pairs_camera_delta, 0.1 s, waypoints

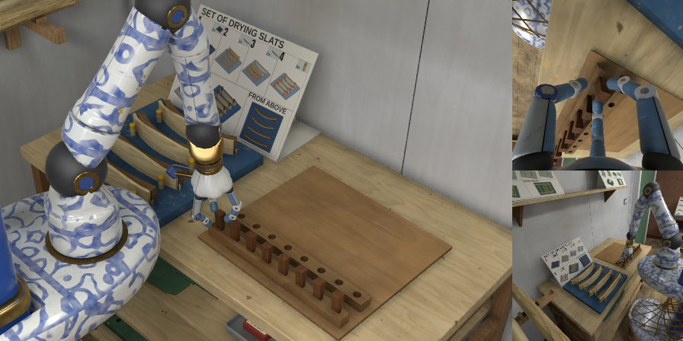R -89 101 1791, 7 73 68, 72 -51 48, 35, tips 0 -25 147, 22 12 147, -22 13 147. Base. Camera 1240, 2 -80 -60

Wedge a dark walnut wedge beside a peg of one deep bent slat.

position x=+0 y=+0 z=+0 grip=-8 thumb thumb_x=+0 thumb_y=+6 thumb_z=+0 index index_x=-5 index_y=-3 index_z=+0 middle middle_x=+5 middle_y=-3 middle_z=+0 | base forward=+0 left=+0 turn_left=-0.1
